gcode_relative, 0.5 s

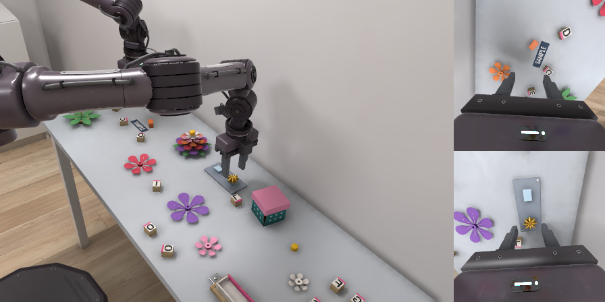R 568 -347 61, 0 0 -100, 100 -9 -1, 50. L 562 99 108, 0 0 -100, -99 -14 0, 60. Base. Camera -38 -865 733, 59 53 -61, 71 -70 7

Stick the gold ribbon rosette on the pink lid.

T1 G91 G1 X1.2 Y0.8 Z-18.0 A-0.2 B0.1 C0.2 S49.7
T2 G91 G1 X-0.3 Y0.0 Z0.2
